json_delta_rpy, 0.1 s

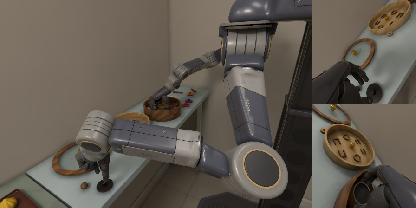R 472 3 44, 0 0 -100, 88 48 0, 49, tips 15 14 125, 24 78 126, 6 77 126, -10 42 56, -22 41 51. L 397 482 56, 0 0 -100, -93 37 0, 32, tips 15 -23 125, 23 -70 126, 7 -70 125, -10 -40 66, -21 -39 59. Base. Camera 30 731 448, 50 -78 -39, -85 -52 -5

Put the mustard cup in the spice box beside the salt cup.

{"right": {"position": {"x": -0.9, "y": -3.1, "z": 9.1}, "grip": 0.60, "index": {"index_x": -0.2, "index_y": 1.7, "index_z": 0.0}, "middle": {"middle_x": 0.0, "middle_y": 2.8, "middle_z": 0.0}, "ring": {"ring_x": 0.5, "ring_y": 0.5, "ring_z": 2.4}, "little": {"little_x": -0.4, "little_y": 0.0, "little_z": 3.0}}}
